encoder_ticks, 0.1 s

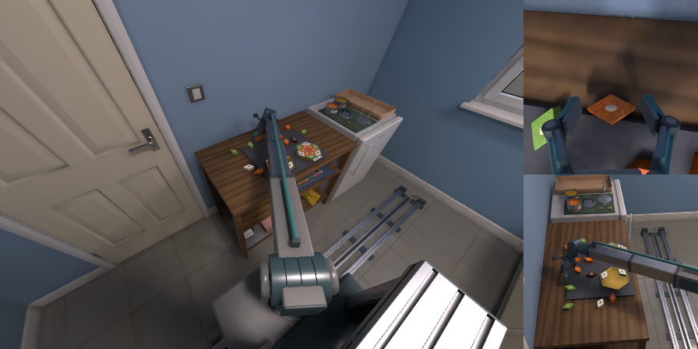R joints 32 85 220 223 21 -70 135, 910 -441 855, 41 14 -90, 16 -98 -8, 78. Torso joints 641. Base. Camera 20 126 1629, 55 -37 -75, -56 -83 0
2409,3021,220,223,2287,1253,3588,78,641,0,0,2048

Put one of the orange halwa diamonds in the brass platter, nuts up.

2409,3021,220,223,2287,1253,3588,64,641,0,0,2048
